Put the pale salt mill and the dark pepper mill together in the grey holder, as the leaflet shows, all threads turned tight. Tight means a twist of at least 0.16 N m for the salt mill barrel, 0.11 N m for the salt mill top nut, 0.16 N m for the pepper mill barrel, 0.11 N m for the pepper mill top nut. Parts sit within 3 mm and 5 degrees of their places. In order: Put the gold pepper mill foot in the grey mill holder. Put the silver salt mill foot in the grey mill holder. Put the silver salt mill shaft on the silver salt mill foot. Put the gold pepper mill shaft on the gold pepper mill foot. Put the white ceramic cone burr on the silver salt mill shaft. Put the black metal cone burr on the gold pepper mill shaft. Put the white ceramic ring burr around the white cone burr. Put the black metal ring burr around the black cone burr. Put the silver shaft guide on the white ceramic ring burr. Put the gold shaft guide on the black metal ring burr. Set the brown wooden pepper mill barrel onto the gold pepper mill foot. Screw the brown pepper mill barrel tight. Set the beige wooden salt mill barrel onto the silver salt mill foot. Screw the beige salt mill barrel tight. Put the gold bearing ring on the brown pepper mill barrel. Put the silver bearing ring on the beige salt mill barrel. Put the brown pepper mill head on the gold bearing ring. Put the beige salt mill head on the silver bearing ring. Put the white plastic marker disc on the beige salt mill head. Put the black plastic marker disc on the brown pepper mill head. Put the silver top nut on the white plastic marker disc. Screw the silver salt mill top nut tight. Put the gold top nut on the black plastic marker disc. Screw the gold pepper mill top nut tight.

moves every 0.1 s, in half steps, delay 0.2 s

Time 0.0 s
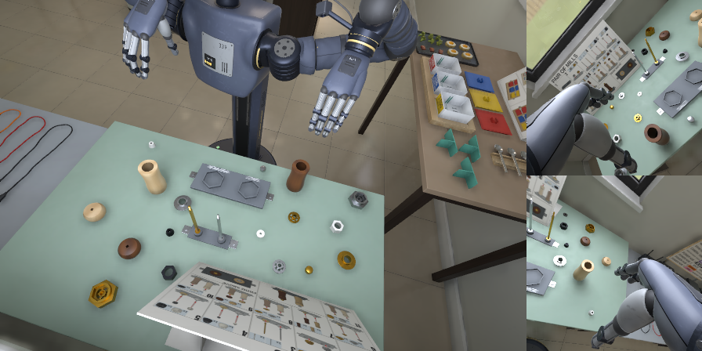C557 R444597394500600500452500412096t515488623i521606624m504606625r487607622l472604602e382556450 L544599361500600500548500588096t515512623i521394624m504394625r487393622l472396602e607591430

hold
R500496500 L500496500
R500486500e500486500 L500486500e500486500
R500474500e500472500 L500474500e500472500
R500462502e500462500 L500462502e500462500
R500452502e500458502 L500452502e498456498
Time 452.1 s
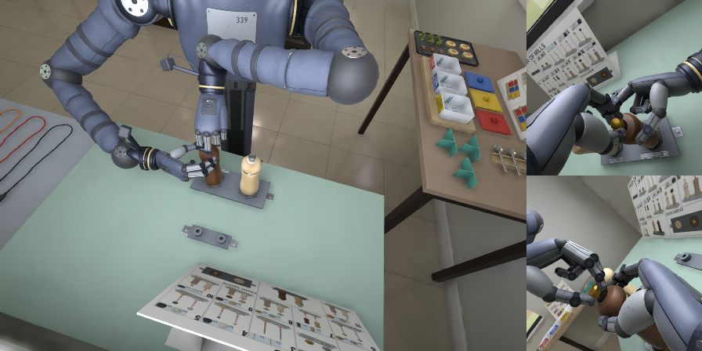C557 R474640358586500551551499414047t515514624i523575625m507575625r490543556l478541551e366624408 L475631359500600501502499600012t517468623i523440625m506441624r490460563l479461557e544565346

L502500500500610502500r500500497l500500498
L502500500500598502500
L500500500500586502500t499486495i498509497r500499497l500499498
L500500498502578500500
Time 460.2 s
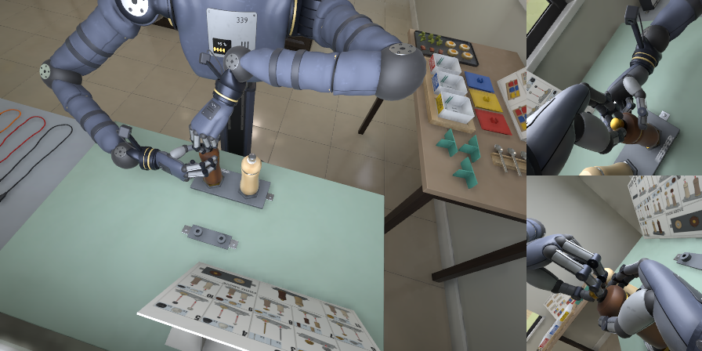C557 R474640358586500551551499414047t515514624i524575626m507575625r490543556l478541551e366624408 L475631359501600500575499567011t517467624i524440625m506441624r490460560l479460554e568563350

L500500498502572502500i498509497r500499498l500499498
L500500498502566502500
L498500498500562500500e502530494
L498500498500564500500m500507497r499499499
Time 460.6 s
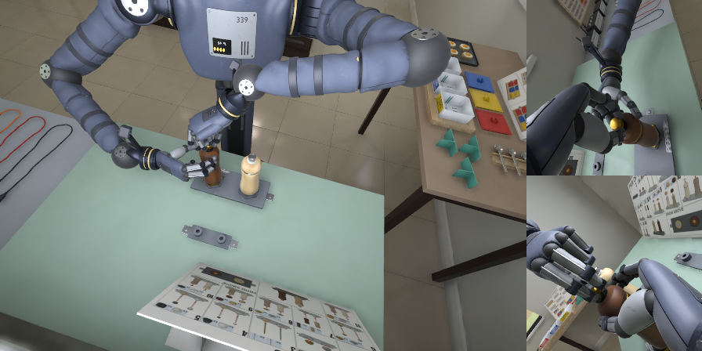C557 R474640358586500551551499414047t515514624i524575626m507576625r490543556l478541551e366624408 L475631359501600500598499520011t516467624i524440625m506441624r490459558l479460553e575558354

L500500498502572500500
L500500498502580500500
L500500500502590500500
L498500500502604500500e428544475
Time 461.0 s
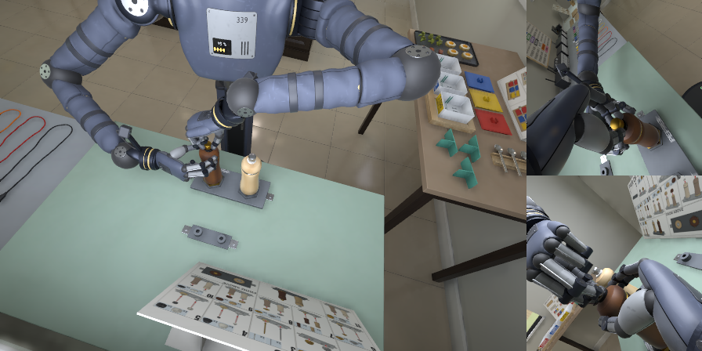C557 R474640358586500551551499414047t515514624i524575626m507575625r490543556l478541551e366624408 L475631359501600499594499466011t516467624i524440625m506441624r490458556l478459551e574567352

L498500500502612500500
L498500500500612500500e398510481
L500500500500612500500
L500500500500614498500t498486495r500499500e400498495
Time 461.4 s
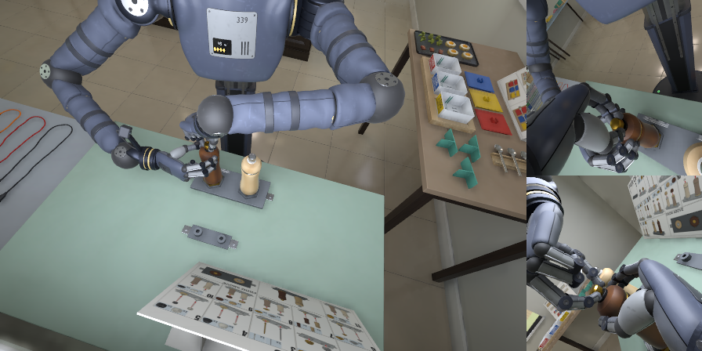C557 R474640358586500551551499414047t515514624i524575626m507575625r490543556l478541551e366624408 L475631358500600500547500412011t516467624i524440625m506441624r490458556l478459551e560577347

L500500500498614498500
L500500500498612500500e414486503
L500500502498612500500
L500500500498610498500e440480509
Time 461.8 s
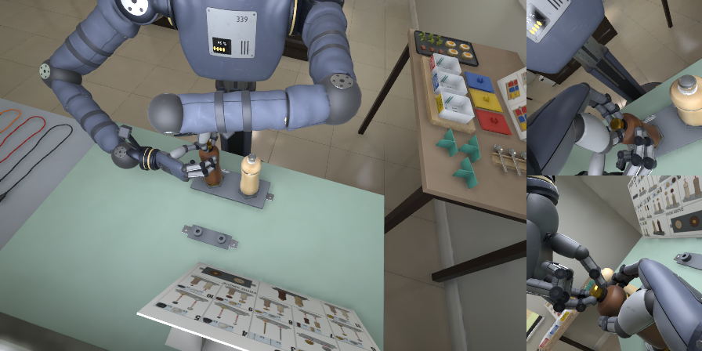C557 R474640358586500552552499414047t515514624i524575626m507575625r490543556l478541551e366623408 L475631358499600500466500406011t515467624i524441625m506441624r490457556l478459551e539578346

L500498500500580498500
L500498500500536498500
hold
hold
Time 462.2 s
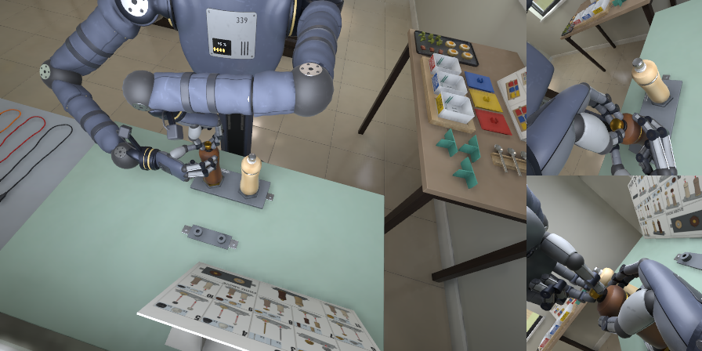C557 R474640358586500552552499414047t515514624i524575626m507576625r490543556l478541551e366624408 L475631358500600500412500453011t514468624i523441624m506441624r490457556l478459551e527575347

Rt503533492
Lt500486496i499506498m500506497
Lt500494498i499503499m500503499
L500500500500498500500t500501500i500499500m500499500
Lt500502500i500498500m500498500
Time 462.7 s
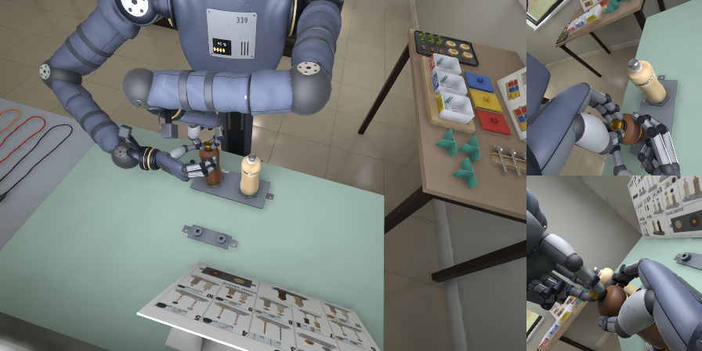C557 R474640358586500551551499414047t515514624i524575626m507575625r490543556l478541551e366624408 L475631358500600500410500456012t514468624i524441625m506441624r490457556l478459551e527574347

L500500500500498500500t500503500i500497500m500497500
L500500500500496500500i500497500m500497500
hold
L500500502500466502500i500498500m500497500r500501502l500501501
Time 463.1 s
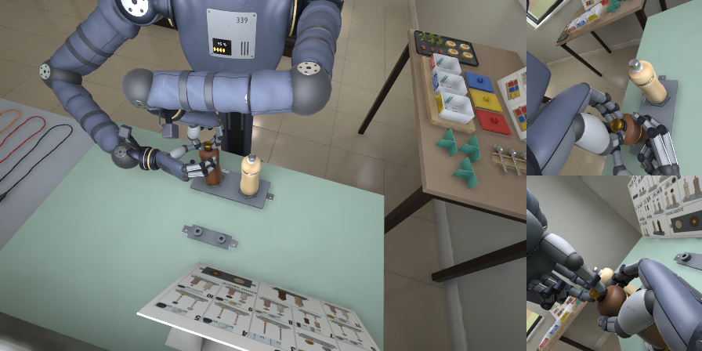C557 R474640358586500552552499414047t515514624i524575626m507575625r490543556l478541551e366624408 L475631358500600500411500455017t514471624i524439625m506438625r490457556l478459551e527574347

L500500502500422502500i500497500r500503504l500501503e538510492
L502500498500394500500m501498501r500502506l501503504
L502500498500388500500t501501501i500498501r500500504l501501506e570510491
L502500500500388500500m501499501r500500503
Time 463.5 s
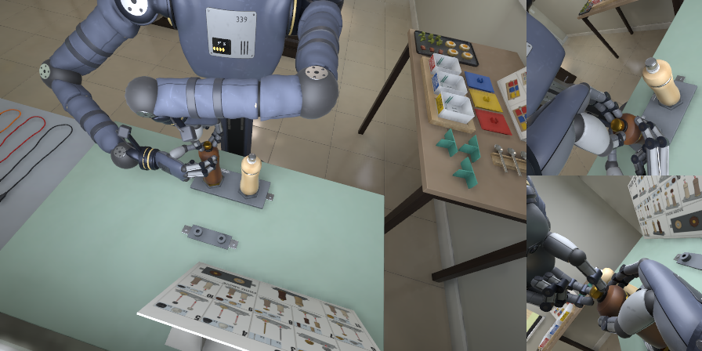C557 R474640358586500552552499414047t515514624i524575626m507575625r490543556l478541551e366624408 L474631359500600500434500425021t514472624i524436625m506435625r490459559l478460553e530576347

L500498500500388500500m500499500r500500502e592502499
L500498500502386502500r500500502l500500502
L502500500500386502500r500500502e606494513
L502500502500388502500r500500502
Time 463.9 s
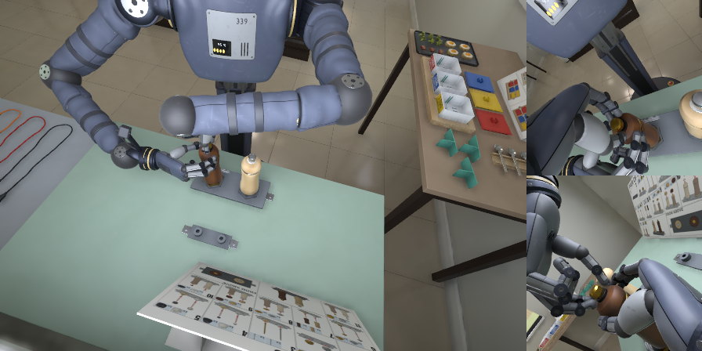C557 R474640358586500552552499414047t515514624i524575626m507575625r490543556l478541551e366624408 L474631358501600499510499401024t515473625i524434626m506434625r490459563l479461558e547578346

L500500502500388502500l501500501e590468523
L500500502500398502500r500500502
L500498500500412502500e552432522
L500498500500420502500
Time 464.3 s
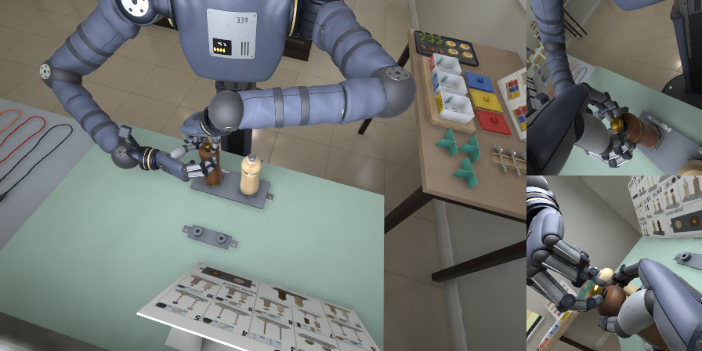C557 R474640358586500552552499414047t515514624i524575626m507575625r490543556l478541551e366624408 L475631358501600500580499440024t515473625i524434626m506434625r490459565l479461559e567574349

L500498500500428500500
L500500502500436500500
L500500502500440500500e498464508
L500500504500440500500e508524496
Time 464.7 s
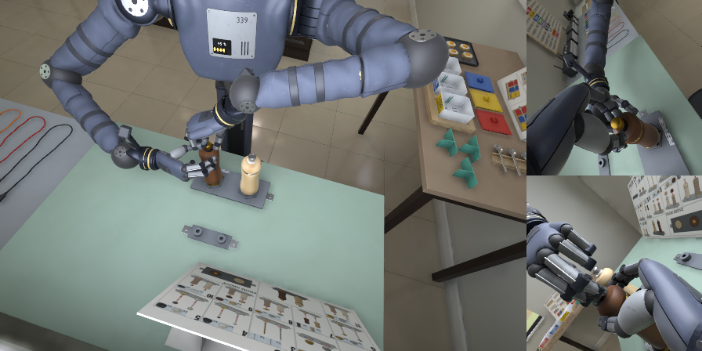C557 R474640358586500552552499414047t515514624i524575626m507575625r490543556l478541551e366624408 L475631358501600500600499492024t515473625i524434626m506434625r490459566l479461560e574559353

L500500502500428500500e508576486
L500500498500416502500e490590482
L500498496498404502500
L498498498498394500500
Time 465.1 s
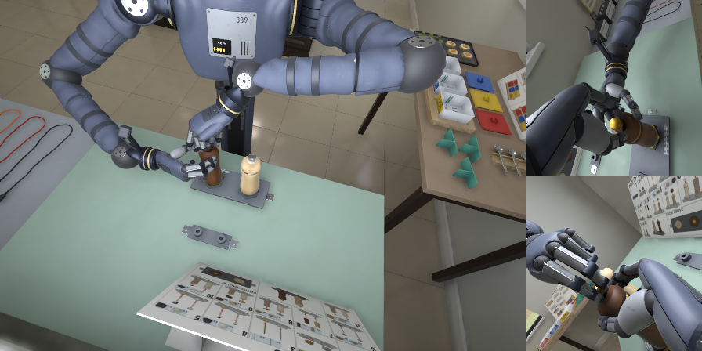C557 R474640358586500552552499414047t515514624i524575626m507575625r490543556l478541551e366624408 L475631359501600501592499540024t515473625i524434626m506434625r490459566l479461560e574562353

L496500500500388498500
L498500500500388498500e376500477
L500500500500388498500e370486489
L500500500498386496500e376472497
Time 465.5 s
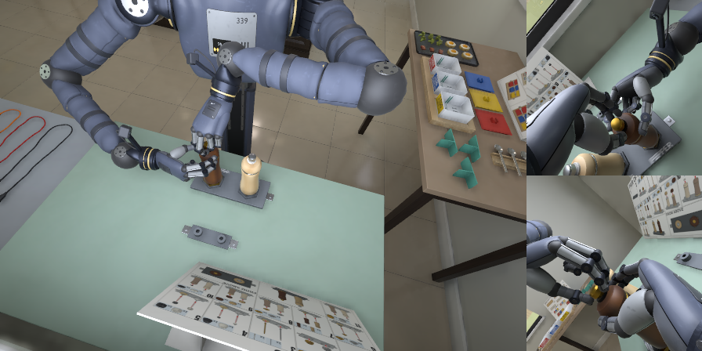C557 R474640358586500552552499414047t515514624i524575626m507575625r490543556l478541551e366624408 L475631359499600501538499593024t515473625i524434626m506434625r490459566l479461560e561572348

L500500500500386496500e392488505
L500500500500386496500e414508507
L502500502500412496500e440510507
L502500502500456498500
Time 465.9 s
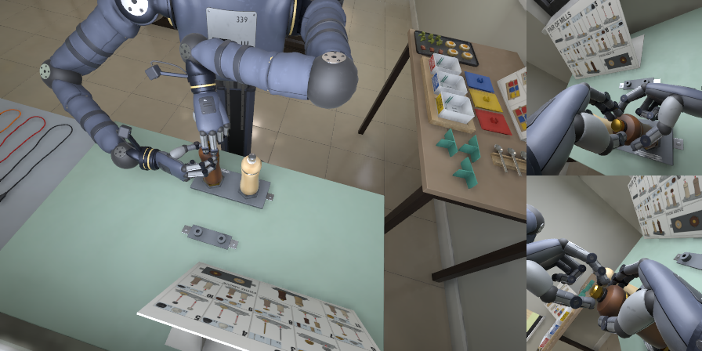C557 R474640358586500552552499414047t515514624i524575626m507575625r490543556l478541551e366624408 L474631358499600500457499590024t515473625i524434626m506434625r490459566l479461560e536568346

hold
hold
hold
hold
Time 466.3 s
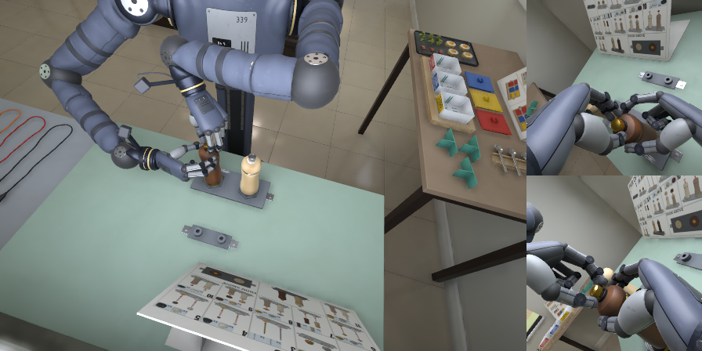C557 R474640358586500552552499414047t515514624i524575626m507575625r490543556l478541551e366624408 L475631359499600500432500574024t515473625i524434626m506434625r490459566l479461560e529570347

Lt500494500i500506500m500505500
hold
L500500500500502500500t500494500i500506500m500505500
Lt500500499i500504500m500505500
L502500498500502500500t501492498i499504499m500502499r500500499l500500499
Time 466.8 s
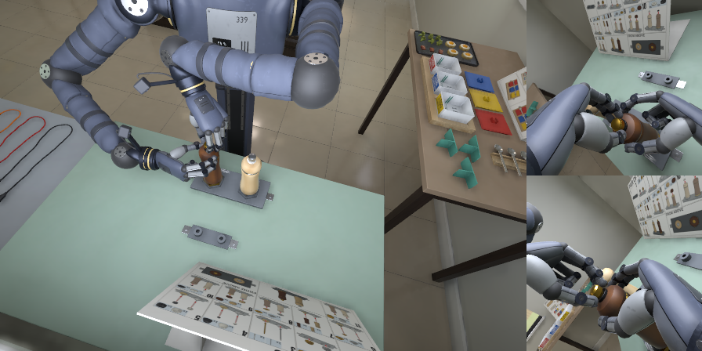C557 R474640358586500552552499414047t515514624i524575626m507575625r490543556l478541551e366624408 L475631359500600500433500574017t515470625i524439626m506438625r490459566l479461560e529570347

L502500498500510500500t501484495i499507497m500505497r500500497l500500497
L500500500500548500500t502478493i498509496m500506496
L500500500500588500500r500500497e552490494
L502500500500608500500i498510497r500500497l501499497
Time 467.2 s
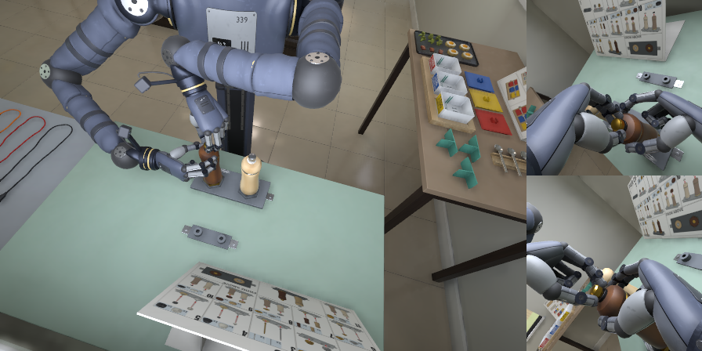C557 R474640358586500551551499414047t515514624i524575626m507575625r490543556l478541551e366624408 L474631358500600500439500579013t515469625i524440626m506441624r490459564l479461558e530570347

L504500500500612500500
L502498500500614500500m499506498r500500497
L500498500500614500500i499511496r500500497l500500498
L500500500500612502500e622488523
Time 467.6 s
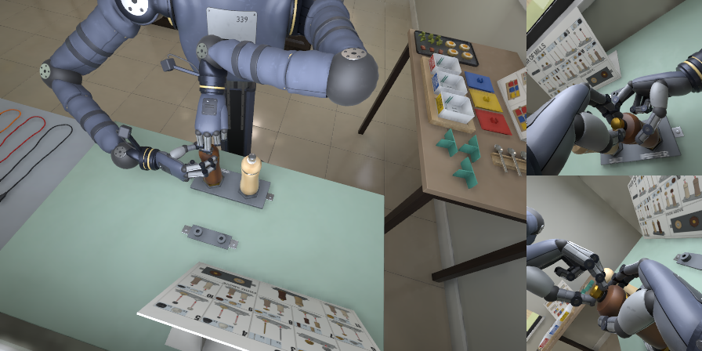C557 R474640358586500551551499414047t515514624i524575626m507575625r490543556l478541551e366623408 L475631359500600500512500599012t515467624i523439626m507441624r490459561l479460555e544566346

L502500500500610502500r500499497l500500498
L502500500502600502500
L500500498502586502500
L500500498502578502500i497511496r500499498l500499499e524466516
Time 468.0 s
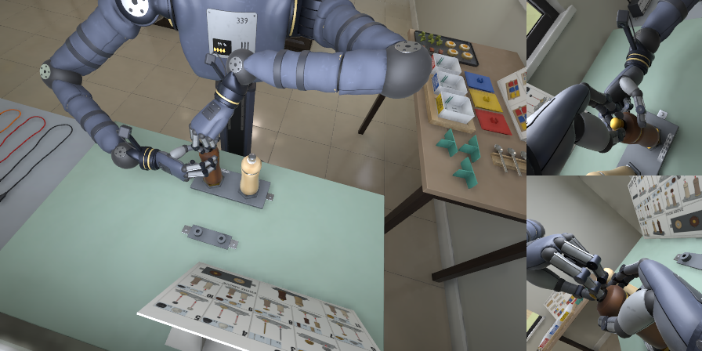C557 R474640358586500551551499414047t515514624i524575626m507575625r490543556l478541551e366624408 L475631359501600500581499559011t516466624i525440626m506441625r490459558l479460553e568563350

L500498500502570502500
L498498498502564502500
L498500498500562500500t500483494r499499499l500499499e506534494
L498500498500566500500
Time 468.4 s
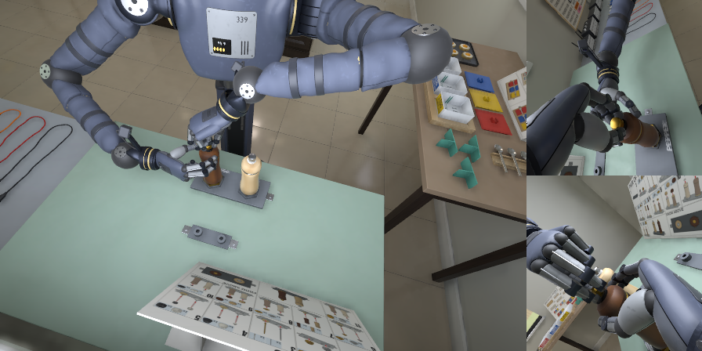C557 R474640358586500552552499414047t515514624i524575626m507575625r490543556l478541551e366624408 L475631359501600500600499508011t516466624i524440626m505441625r490458556l478459551e574557354

L500498498502574502500
L500498500502580502500
L500500500500590500500
L498500502498604500500e426540475
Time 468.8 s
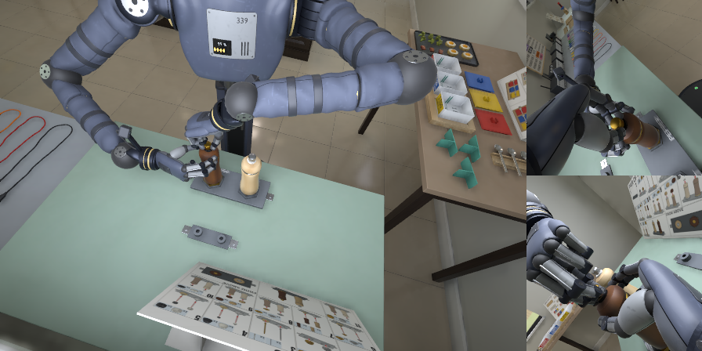C557 R474640358586500551551499414047t515514624i524575626m507575625r490543556l478541551e366624408 L475631358500600500591500459011t516466624i524440626m505441625r490457556l478458551e574568352

L498500502500612500500t499483494
L498500500500612500500e398508481
L500500500500612500500
L500498502498614500500
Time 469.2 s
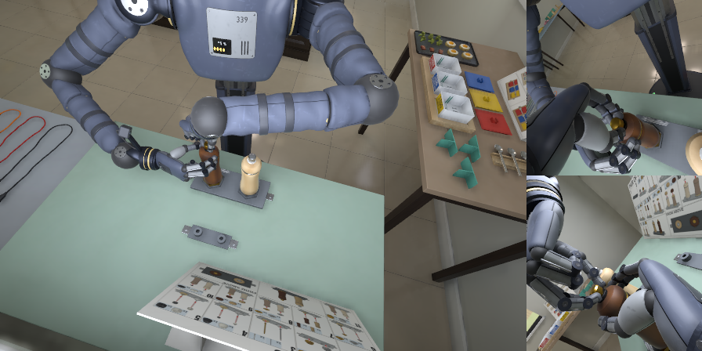C557 R474640358586500552552499414047t515514624i524575626m507575625r490543556l478541551e366624408 L475631358500600500547500412011t516466624i524440626m505441625r490457556l478458551e560577347

L500498502498614498500e404488499
L500500500498612498500
L502500500498612498500e426484507
L502500500498612500500
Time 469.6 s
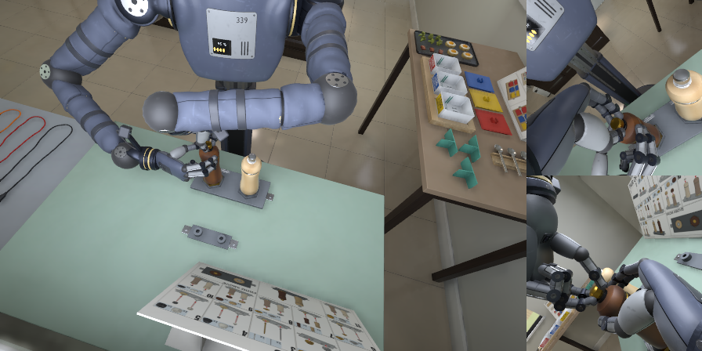C557 R474640358586500552552499414047t515513624i524575626m507575625r490543556l478541551e366624408 L475631358499600501457500410011t516466624i524440625m505441625r490457556l478458551e540578346

L502498500496582498500
L502500500496536498500
Re498500500 Lt498483494e496488502
hold
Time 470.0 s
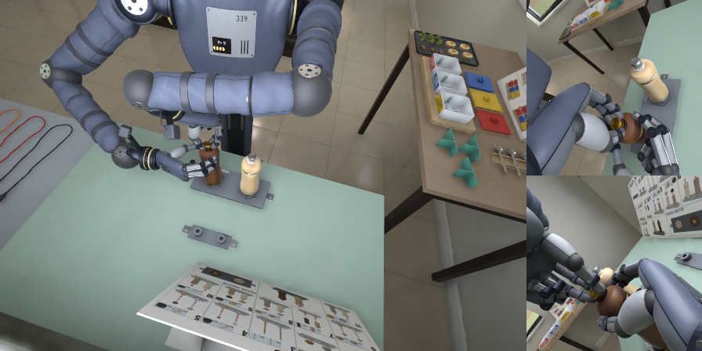C557 R474640358586500552552499414047t515514624i524575626m507575625r490543556l478541551e366623408 L474631359500600501411500455011t516467624i524440625m505441625r490457556l478458551e527575347

hold
Lt499484495m500505498
Lt500493498i499504499m500502499
L502498500500498500500t501500500i500499500m500499500
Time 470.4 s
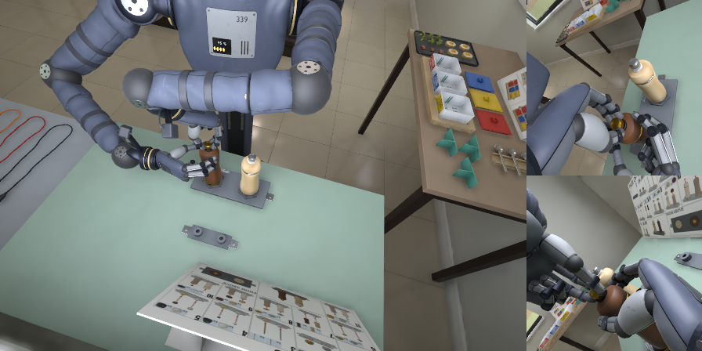C557 R474640358586500552552499414047t515514624i524575626m507575625r490543556l478541551e366624408 L475631359500600500410500456011t514467624i524440625m505441625r490457556l478458551e527574347

L502498500500496500500t500501500i500498500m500498500
Lt500502500i500497500m500497500
L500500500500490500500t500503500i500496500m500496500
L500500500500452500500t500503499i500496500m500496500
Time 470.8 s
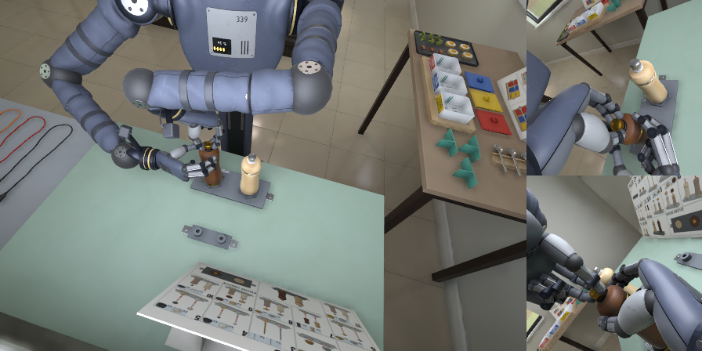C557 R474640358586500552552499414047t515514624i524575626m507575625r490543556l478541551e366624408 L475631359500600500411500454015t515470625i524439625m505439625r490457556l478458551e527574347

Re498500500 L500500500500412500500m500498500e542514492
L500502498500392500500i500498500m500499500
L502500498500388500500r500501504l501502504e578512493
L502500500500388502500m501499500l500501503
